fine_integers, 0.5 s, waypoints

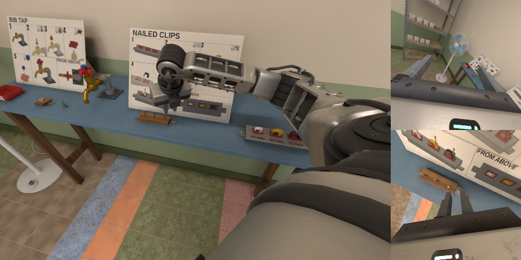R 515 -284 80, 38 -12 -92, -28 -96 1, 21. L 326 499 424, 99 9 -7, 10 -97 23, 110. Head -40 44. Camera 103 -53 431, 55 -46 -70, -64 -77 0
51451,-28413,7963,29861,-4227,6215,2052,32637,49918,42404,21974,3593,20711,11000,-6985,7753

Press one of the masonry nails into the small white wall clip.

53159,-27011,6763,29877,-4197,6302,2052,32663,49900,42394,21968,3593,20715,11000,-6893,7754
